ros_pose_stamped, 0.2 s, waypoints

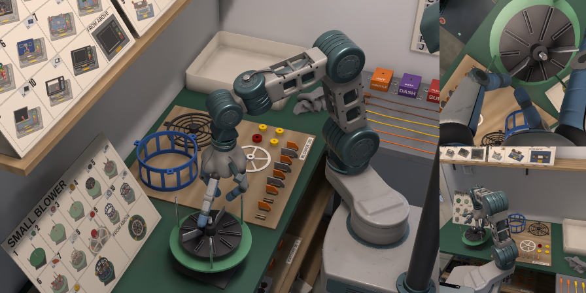R 432 114 1032, 3 0 -100, 100 -6 3, 13, tips 0 -16 157, 124 0 138, 0 16 158, -124 0 138. Base. Camera -26 1258 2218, 29 -71 -64, -93 -36 -2
pose: {position: {x: 0.4322, y: 0.1137, z: 1.0324}, orientation: {x: 0.727, y: 0.686, z: 0.009, w: 0.009}}
gripper: {position: 0.0132}
thumb: {thumb_x: 0.0000, thumb_y: -0.0162, thumb_z: 0.1570}
index: {index_x: 0.1239, index_y: 0.0000, index_z: 0.1383}
middle: {middle_x: 0.0000, middle_y: 0.0160, middle_z: 0.1580}
ring: {ring_x: -0.1240, ring_y: 0.0000, ring_z: 0.1381}
base: {forward: 0.0000, left: 0.0000, turn_left: 0.000}

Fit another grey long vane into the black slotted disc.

pose: {position: {x: 0.4203, y: 0.0660, z: 1.0604}, orientation: {x: 0.615, y: 0.789, z: 0.001, w: 0.003}}
thumb: {thumb_x: 0.0000, thumb_y: -0.0167, thumb_z: 0.1569}
index: {index_x: 0.1231, index_y: 0.0000, index_z: 0.1386}
middle: {middle_x: 0.0000, middle_y: 0.0167, middle_z: 0.1573}
ring: {ring_x: -0.1242, ring_y: 0.0000, ring_z: 0.1382}
base: {forward: 0.0001, left: 0.0000, turn_left: 0.000}
